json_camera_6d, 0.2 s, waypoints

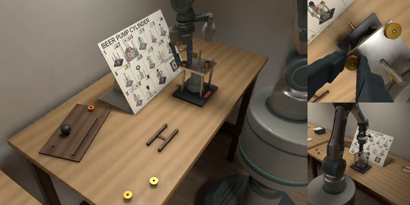R 133 -159 1059, 14 78 62, 99 -10 -9, 22. Base. Camera 695, 0 -78 -62
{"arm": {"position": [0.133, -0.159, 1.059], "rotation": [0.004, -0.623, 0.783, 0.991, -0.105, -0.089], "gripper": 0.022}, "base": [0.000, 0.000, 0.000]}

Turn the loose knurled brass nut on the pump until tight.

{"arm": {"position": [0.133, -0.159, 1.060], "rotation": [0.126, -0.617, 0.777, 0.983, -0.030, -0.184], "gripper": 0.013}, "base": [0.000, 0.001, 0.000]}
